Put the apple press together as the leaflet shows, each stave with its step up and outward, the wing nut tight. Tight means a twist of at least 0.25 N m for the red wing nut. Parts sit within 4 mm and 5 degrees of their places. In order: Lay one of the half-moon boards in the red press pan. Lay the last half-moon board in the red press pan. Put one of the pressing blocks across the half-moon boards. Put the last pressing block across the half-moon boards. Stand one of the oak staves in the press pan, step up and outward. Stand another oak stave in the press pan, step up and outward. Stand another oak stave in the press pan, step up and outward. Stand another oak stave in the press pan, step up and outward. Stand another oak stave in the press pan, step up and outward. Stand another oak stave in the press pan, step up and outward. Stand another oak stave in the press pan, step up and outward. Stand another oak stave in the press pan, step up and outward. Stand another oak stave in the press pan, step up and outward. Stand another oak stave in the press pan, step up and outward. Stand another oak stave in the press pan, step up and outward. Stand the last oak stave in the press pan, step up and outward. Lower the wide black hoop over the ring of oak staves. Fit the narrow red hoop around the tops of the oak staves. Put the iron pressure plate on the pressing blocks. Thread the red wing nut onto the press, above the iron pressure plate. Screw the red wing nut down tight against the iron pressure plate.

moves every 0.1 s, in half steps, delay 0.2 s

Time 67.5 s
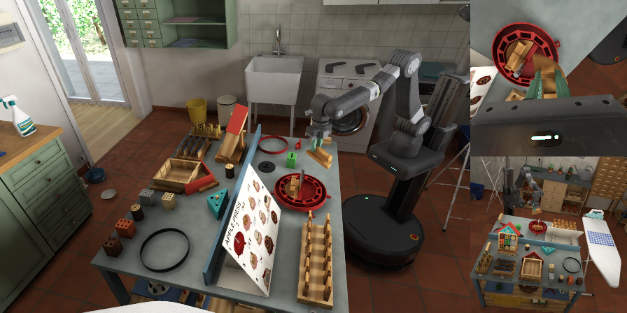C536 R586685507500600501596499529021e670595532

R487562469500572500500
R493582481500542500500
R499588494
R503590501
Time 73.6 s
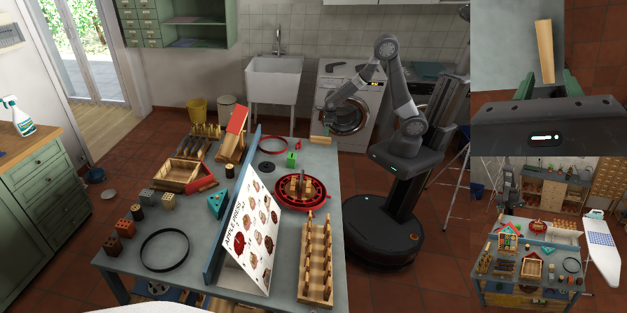C536 R633726612500600499525501597050e674590580

hold
R501498497
hold
R501500497
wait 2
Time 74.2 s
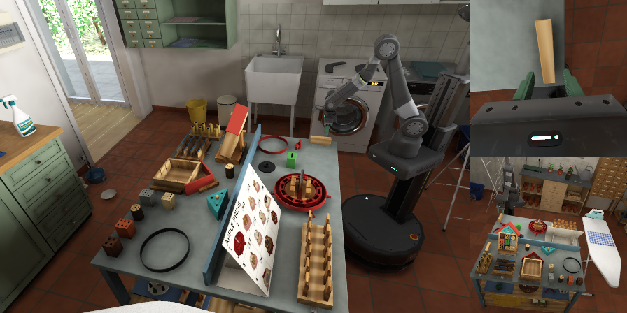C536 R633726611500600499525501597050e674590580

hold
R501512497
R501530497
R499544498
R499550498
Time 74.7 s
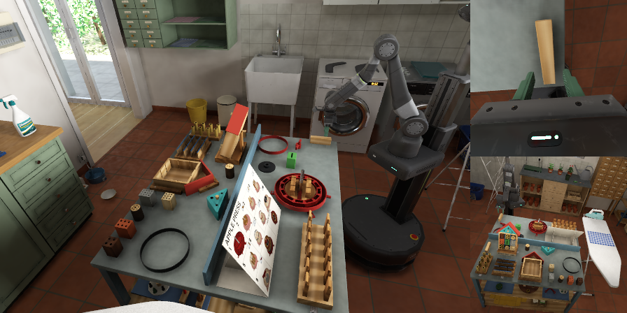C536 R633728611500600499525501597050e671592581

R501540497
R501524497
R502510499501500502500
R502504499
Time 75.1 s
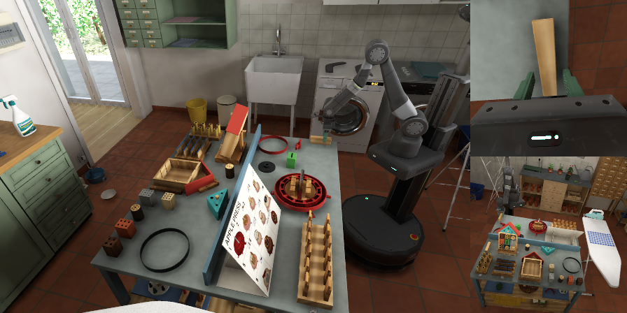C536 R632738611500600499525501597050e664597583

R502502499
R502500499
hold
R502498499500500500460
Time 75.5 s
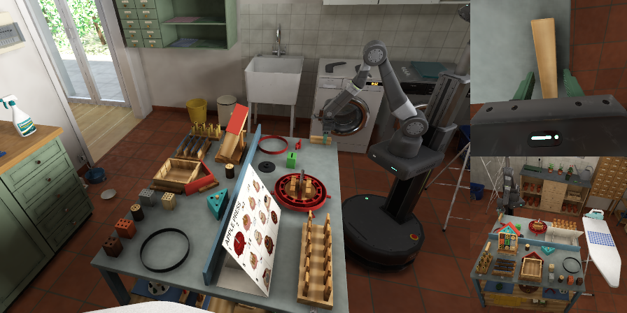C536 R632739611500600500525500597050e663598583

R502498499500500500460
R502498499500500500460
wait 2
R502500499500500500471
hold
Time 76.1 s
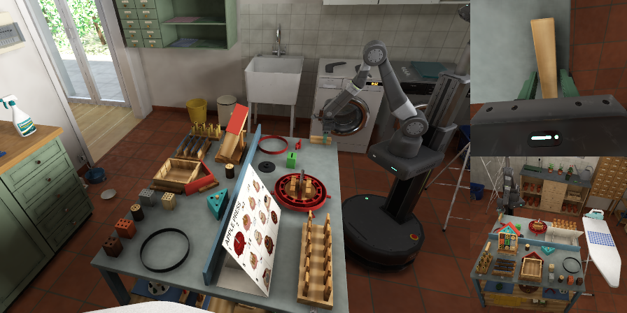C536 R632739611500600500525501597027e663598583

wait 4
R502478499
R502452499
R501422497
R501398497
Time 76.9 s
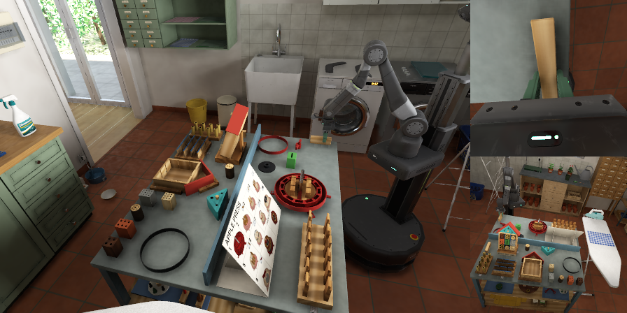C536 R632734611500600499525501597027e667595582

R502386499502500499500
R502386499
R501388497
R499392494
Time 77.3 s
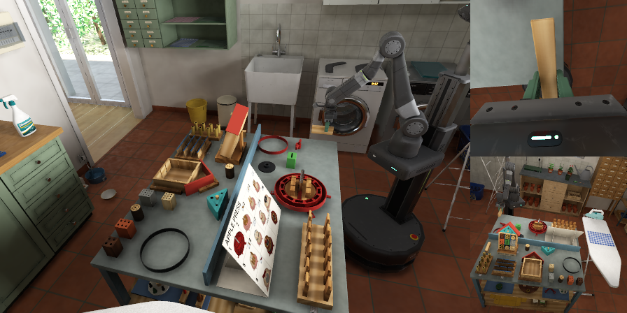C536 R632713611500600500525500597027e685584575

R490400474
R477414447
R462450416
R451484395
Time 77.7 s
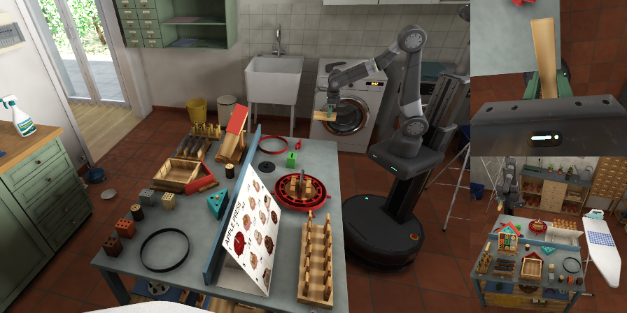C536 R630690607500600500525500597027e698579569

R445498387
R447500386
R447502386
R447502386
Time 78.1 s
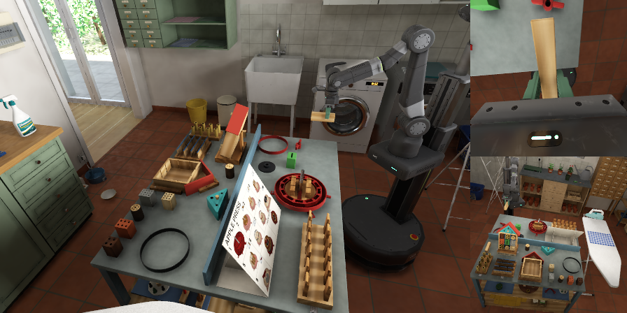C536 R619686584501600501525499597027e695579562

R447502386
R447500386
R445500387
R445502387
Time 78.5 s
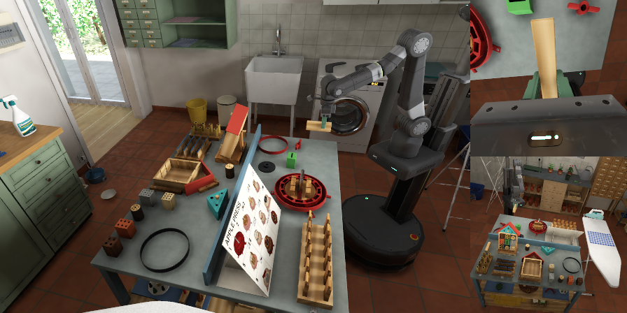C536 R606686556501600501525499597027e687582554

R447502386
R447502386
R447502386
R446502388
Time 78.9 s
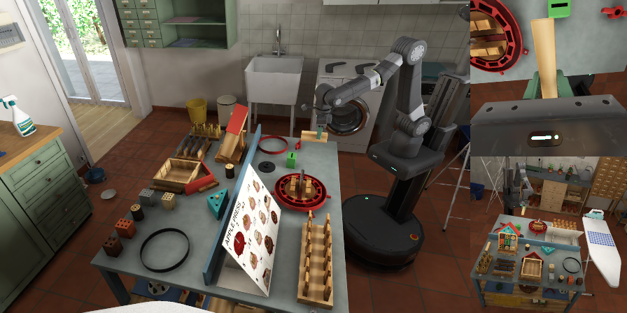C536 R595686534501600501525499597027e677589543

R447504390
R451514395
R464544420
R476576450
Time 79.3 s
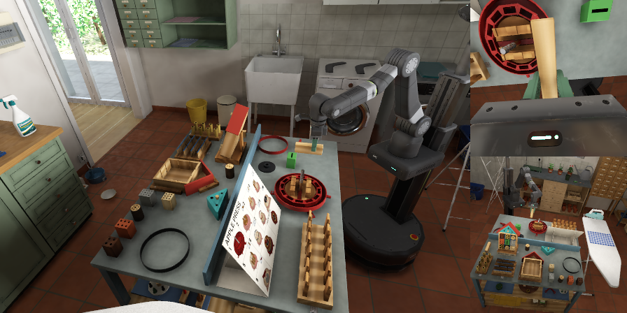C536 R582688506501600501525499597027e666599530

R490592478
R498592496
R502574504
R502554504
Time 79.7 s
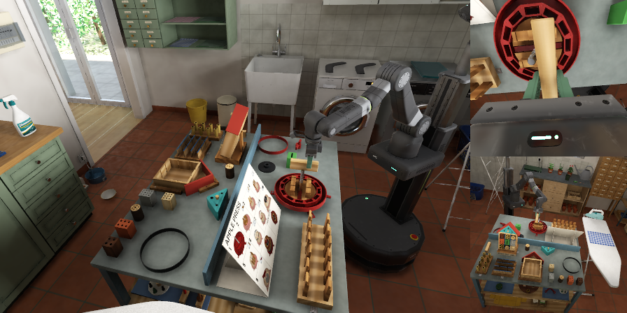C536 R579706499501600501525499597027e658607524

R501528502
hold
hold
hold
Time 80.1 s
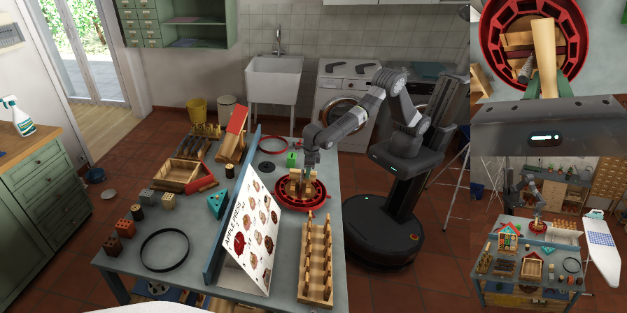C536 R579714499500600500525500597027e656610523

R503498501
hold
R504498503
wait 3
R499502503
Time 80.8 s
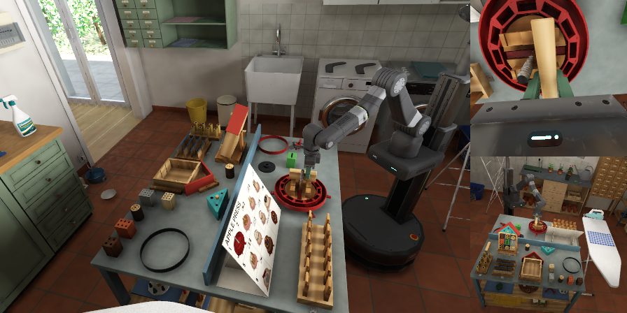C536 R579714499500600500525500597027e656610523

R499508503498502501500
R499512503
R501512502501502502500
R502512499
R502510499500500500500
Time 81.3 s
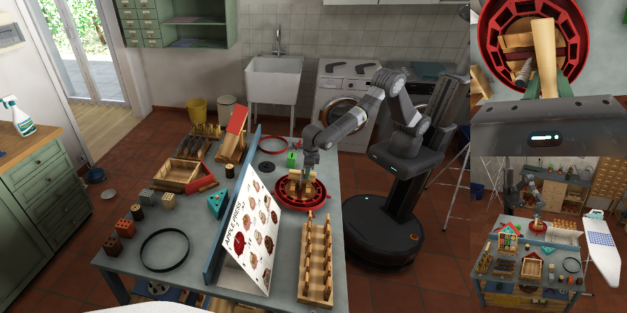C536 R578716499500600500526500596027e655611523

hold
hold
hold
R502506499
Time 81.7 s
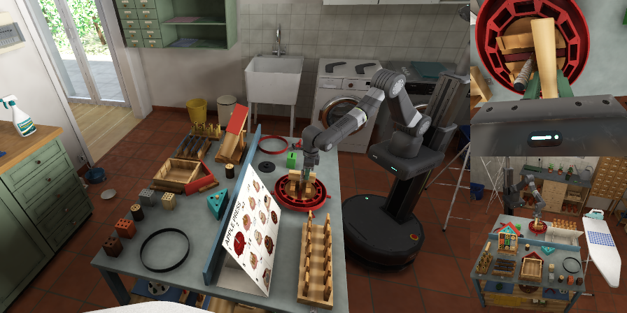C536 R578717499500600501527499596027e655611522

hold
R502508499
R503510496
R503514496
R502518499496500500500
R502520499
hold
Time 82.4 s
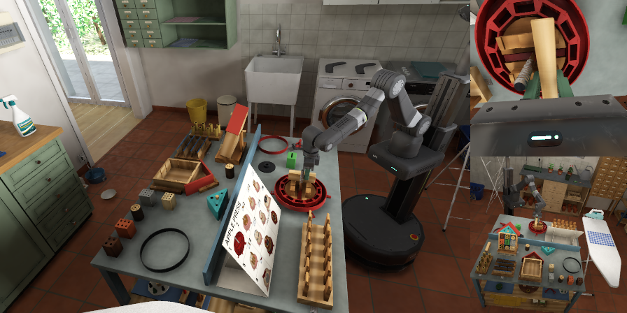C536 R578717499500600501527500596027e655612522

hold
R502500499500500500500
hold
R502500499498500501500
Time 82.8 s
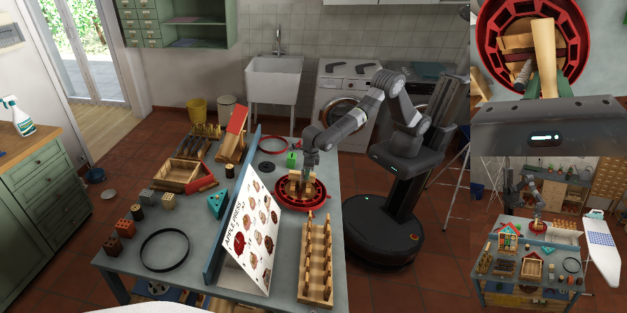C536 R578717499500600501527499596027e655611522

hold
hold
hold
R503500501
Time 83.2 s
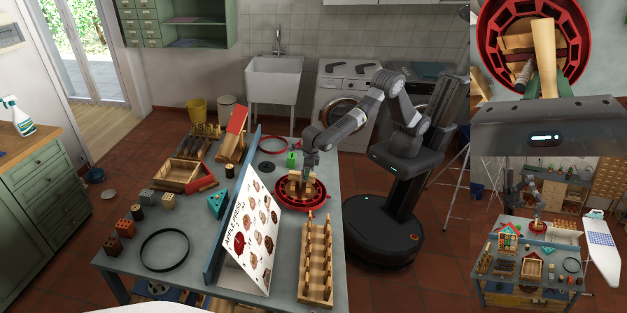C536 R578717499500600500527500596027e655611522

R503502501
R502504499
R502506499
R503506501
R501506502
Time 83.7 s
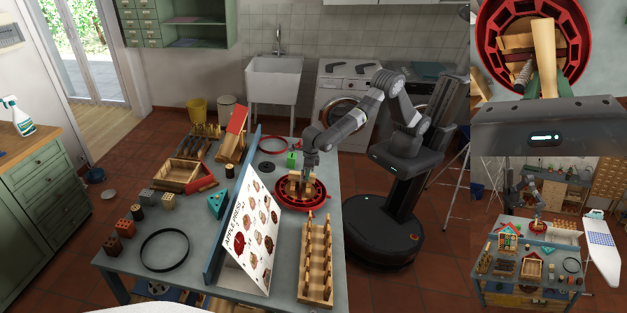C536 R578718499500600500527500596027e655612522

hold
R501506502500500500500
hold
R503506501
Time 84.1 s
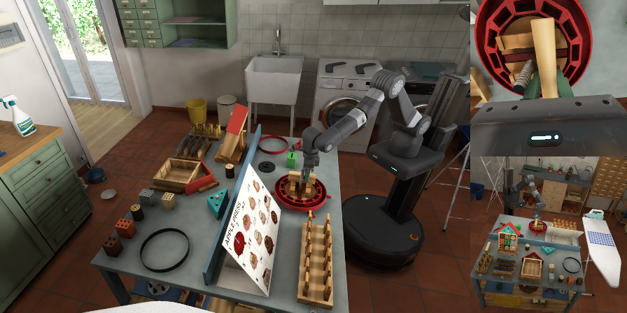C536 R578718499500600499527501596027e655612522

hold
R500504500
hold
R501506502
R502504504
hold
R503504505
R504506505
R506504504
hold
R507506501
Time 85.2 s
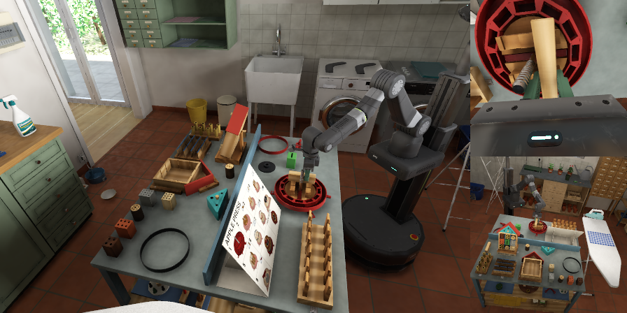C536 R578718499500600499527501596027e655611522

R505506497
R503504496
R500506496
R500506496
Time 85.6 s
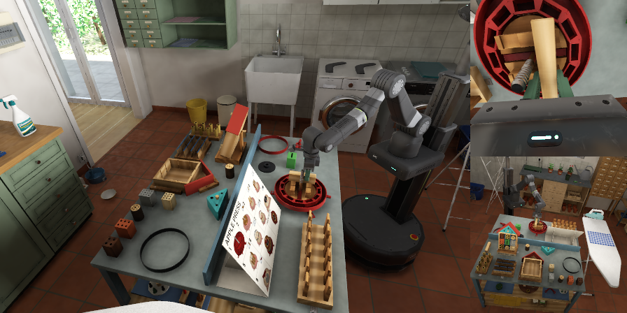C536 R579718499500600500527500596027e655612522

R499504494
R498504496
R498506501
R497506504
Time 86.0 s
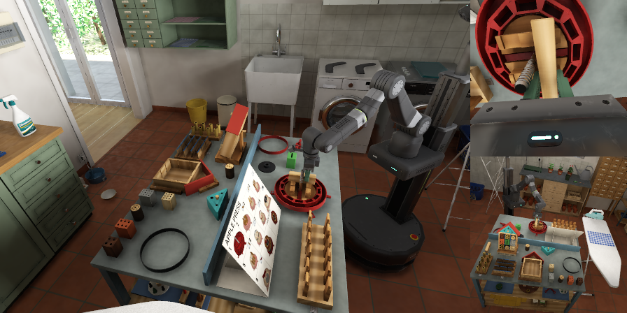C536 R578718498500600500527500596027e655612522

R498504505
R497504508
R500504509
R503504510
